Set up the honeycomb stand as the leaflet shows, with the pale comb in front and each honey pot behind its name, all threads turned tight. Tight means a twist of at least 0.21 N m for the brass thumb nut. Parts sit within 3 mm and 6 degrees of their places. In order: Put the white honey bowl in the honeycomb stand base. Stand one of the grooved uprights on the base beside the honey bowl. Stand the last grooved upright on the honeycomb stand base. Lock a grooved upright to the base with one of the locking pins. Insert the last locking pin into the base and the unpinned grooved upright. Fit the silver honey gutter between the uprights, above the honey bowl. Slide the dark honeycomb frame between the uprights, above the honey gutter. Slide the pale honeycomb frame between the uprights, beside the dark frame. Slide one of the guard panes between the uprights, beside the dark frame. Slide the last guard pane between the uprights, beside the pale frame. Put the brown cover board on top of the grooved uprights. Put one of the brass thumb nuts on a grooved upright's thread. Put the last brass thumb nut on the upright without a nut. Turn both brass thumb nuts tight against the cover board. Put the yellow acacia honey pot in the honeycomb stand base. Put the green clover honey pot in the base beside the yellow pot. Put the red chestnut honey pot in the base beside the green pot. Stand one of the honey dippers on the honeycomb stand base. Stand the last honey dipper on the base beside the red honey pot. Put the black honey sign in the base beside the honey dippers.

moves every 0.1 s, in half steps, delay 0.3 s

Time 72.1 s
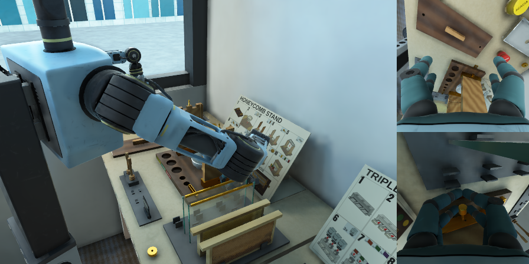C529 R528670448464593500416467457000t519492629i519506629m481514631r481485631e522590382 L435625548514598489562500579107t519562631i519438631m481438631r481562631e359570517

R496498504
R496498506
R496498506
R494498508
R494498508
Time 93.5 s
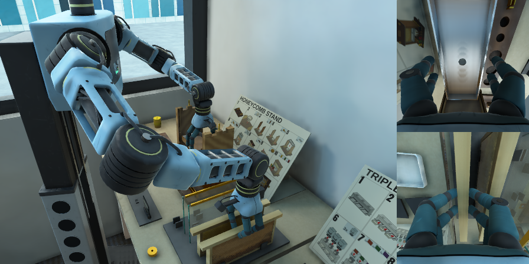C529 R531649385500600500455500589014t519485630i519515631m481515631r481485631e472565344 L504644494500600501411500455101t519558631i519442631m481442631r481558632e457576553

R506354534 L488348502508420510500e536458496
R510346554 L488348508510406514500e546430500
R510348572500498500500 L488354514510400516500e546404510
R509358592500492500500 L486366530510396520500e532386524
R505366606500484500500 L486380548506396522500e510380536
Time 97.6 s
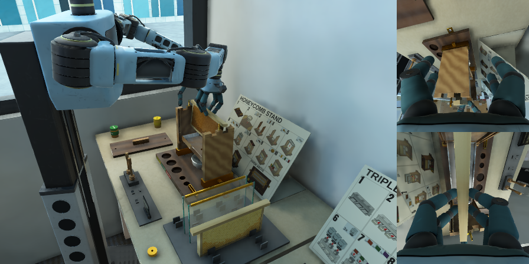C529 R509612497486599493412485455014t519485630i519515631m481515631r481485631e495550427 L492626553510587451598500520101t519558631i519442631m481442631r481558632e417545581

R498496496498500502500
R498496496498500504500
R498502496
R498506496
R498508496
R498506496
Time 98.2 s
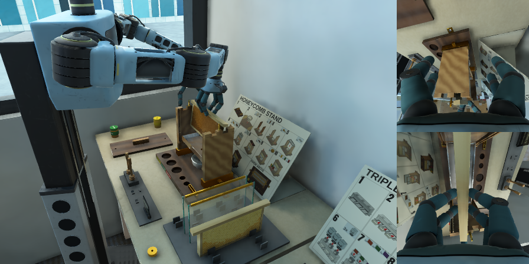C529 R509612496485599492412483456014t519485630i519515630m481515631r481485631e494550427 L492626553510587451598500520101t519558631i519442631m481442631r481558632e417545581

R498504498
R500500498
R502498500
R504496498
R502498498504502494500
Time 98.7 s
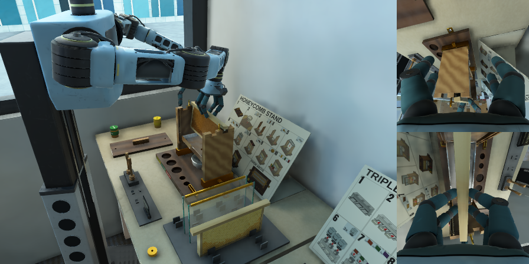C529 R509614496484598492412482456014t519485630i519515631m481515631r481485631e494551428 L492626553510587451598500520101t519558631i519442631m481442631r481558632e417545581

R498502496506502488500
R496504496508500484500
R494506494508500482500
R494508494508500484500
R494508494508500488500
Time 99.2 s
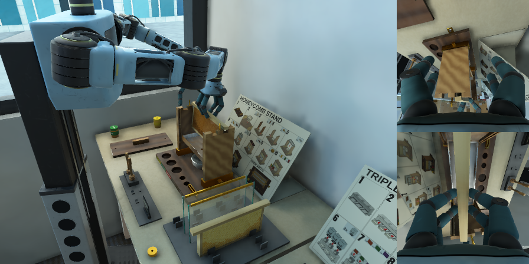C529 R509615497488599494411487456014t519485630i519515630m481515631r481485631e494551427 L492626553510587451598500520101t519558631i519442631m481442631r481558632e417545581

R494506496
R496502496502500496500
hold
hold
hold
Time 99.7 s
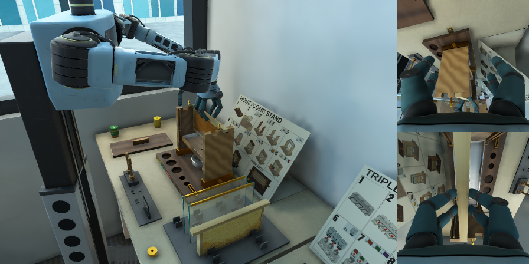C529 R509617496498600499411497455014t519485630i519515630m481515631r481485631e497552422 L492626553510587451598500520101t519558631i519442631m481442631r481558632e417545581

R498500496t500508497i500486494m500486493r500513494 L506484506504506500500
Rt500499500i500499500m500501500r500501500 L518474514510514502500
Rt500498500i500502500m500502500r500498500 L542474518516524502500
R498496498t500496500i500504500m500504500r500496500 L564488514524532502500
R498480498 L586502507530540502500
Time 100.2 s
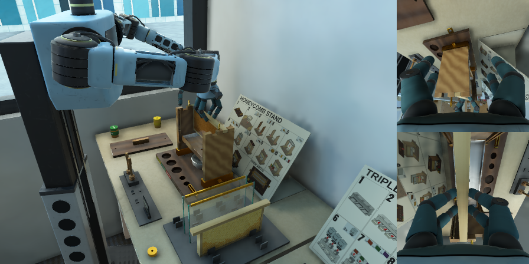C529 R509618496499600499411498455016t519484631i519516631m481516631r481484631e497552421 L493624554508588452599500517101t519558631i519442631m481442631r481558632e418545581

R500458494t500500499i500500499m500501500r500500499 L594512503532542500500
R502442474502492500500t500496500i500504500m500504500r500496500 L584514499528536498500
R506436448502484498500 L562512498520524496500
R509440412502472498500 L534506496514514498500
R515448382502460496500m500502500r500498500 L514500496
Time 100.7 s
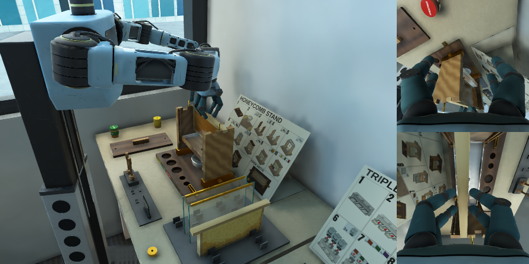C529 R509614496499600499411498455021t519481630i519519630m481519631r481481630e497550421 L508624557497594467600500492101t519558631i519442631m481442631r481558632e433551578

R519464360502450496500i500502500r500498500 L502498496504502498500
R521480348502442496500
R523498344502436496500
R523512344504430496500
R523526346506426496500
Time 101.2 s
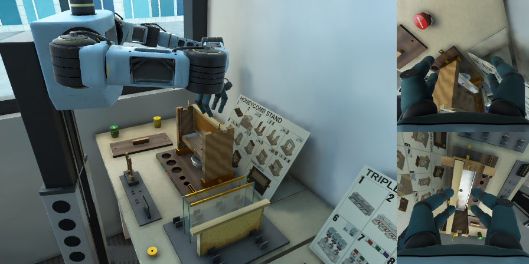C529 R512603475502600502425503434030t519477631i519523631m481523631r481477631e502544401 L514625557495597474599500483101t519558631i519442631m481442631r481558632e442554574

R521538346506424498500
R521548348506424498500
R521558352506426500500
R521566358506428500500
R521574364506430500500
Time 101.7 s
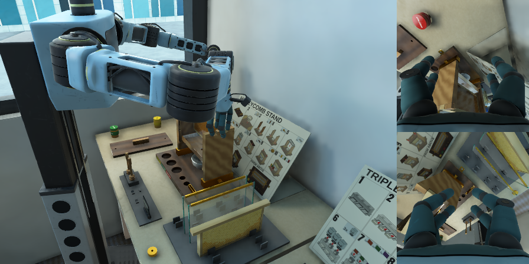C529 R518607443503600508469509405031t519477631i519524631m481523631r481476631e497545367 L514625557496597474599500484101t519558631i519442631m481442631r481558632e442554574

R521582370506434500500
R519590376506438500500
R517592390504448500500
R513590406502458500500
R508578432500472500500
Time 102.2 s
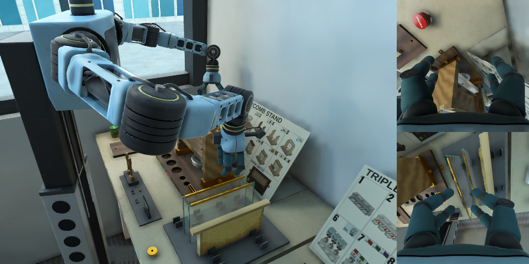C529 R523624410496599514525515404031t519477631i519524631m481523631r481476631e479549345 L514625557496597474599500484101t519558631i519442631m481442631r481558632e442554574

R504560456500482498500
R502534478
R500514492500496498500
hold
hold
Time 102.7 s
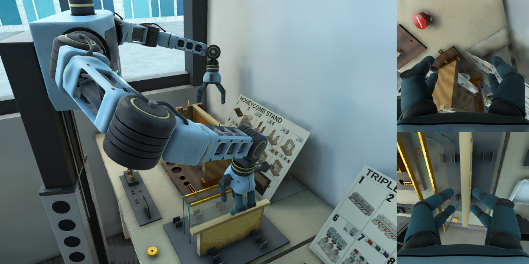C529 R525640397493599514544516412031t519477631i519524631m481523631r481476631e477552343 L514625557496597474599500484101t519558631i519442631m481442631r481558632e442554574

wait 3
R498500500
hold
hold
R496518504
R496538506
R494550508
R496548506t500505500i500495500m500495500r500505500
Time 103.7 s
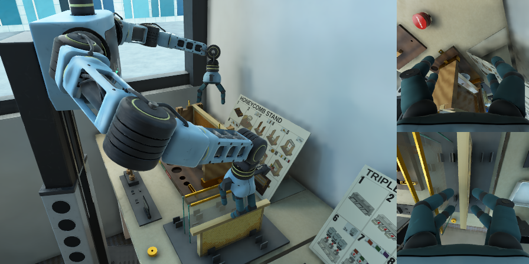C529 R525641396493599514545516412031t519477631i519524631m481523631r481476631e477553344 L514625557496597474599500484101t519558631i519442631m481442631r481558632e442554574

R494534504t500502500i500497500m500497500r500503500e512510514
R496520502t500509498i500486496m500485496r500515496
Rt500504500i500496500m500496500r500504500
Rt500503501i500497501m500502501r500503501
Rt500503499i500494498m500493498r500507498
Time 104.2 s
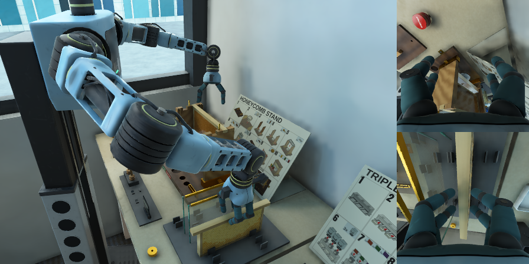C529 R525650397492599514545516412025t519480631i519521631m481521631r481479631e479556346 L514625557496597474599500484101t519558631i519442631m481442631r481558632e442554574

Rt500512494i500479490m500478490r500521490
Rt500520490i500468482m500466481r500531482
Rt500520490i500468482r500531482
Rt500519491
Rr500531482
hold
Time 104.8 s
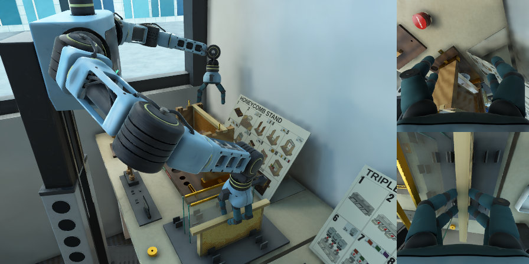C529 R525651397493599514545516412014t519485629i519516630m481515630r481485630e479556347 L514625557496597474599500484101t519558631i519442631m481442631r481558632e442554574

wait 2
R498478500
R498454500500500500500
R498426502
R494402502
R490378504
R486358506
